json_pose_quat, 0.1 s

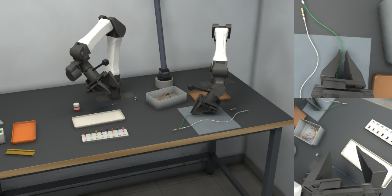R 260 -346 942, 39 54 -74, 74 -66 -9, 75. L 381 14 816, -7 -47 -88, -99 14 0, 17. Camera 1885 -661 1673, -87 26 -43, 29 96 -2
{"right": {"position": [0.260, -0.346, 0.942], "rotation": [0.186, -0.858, -0.367, -0.306], "gripper": 0.075}, "left": {"position": [0.381, 0.014, 0.816], "rotation": [0.185, 0.635, -0.732, 0.161], "gripper": 0.017}}

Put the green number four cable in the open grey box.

{"right": {"rotation": [0.187, -0.858, -0.367, -0.306]}, "left": {"position": [0.382, 0.014, 0.816], "gripper": 0.012}}
